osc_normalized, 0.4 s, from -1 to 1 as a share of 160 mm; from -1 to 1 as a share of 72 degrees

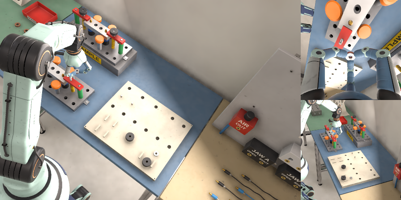R 410 176 135, 0 -1 -100, 100 1 0, 19, tips 0 -18 132, 15 8 132, -15 8 132. Base. Camera -61 -377 1149, 48 18 -86, 57 -81 16

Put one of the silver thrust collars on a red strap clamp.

[-0.102, 0.585, 0.101, 0.000, 0.000, 0.000, 0.94, 0.000, 0.000, 0.000, 0.000, 0.000, 0.000, 0.000, 0.000, 0.000, 0.000, 0.000, 0.000]
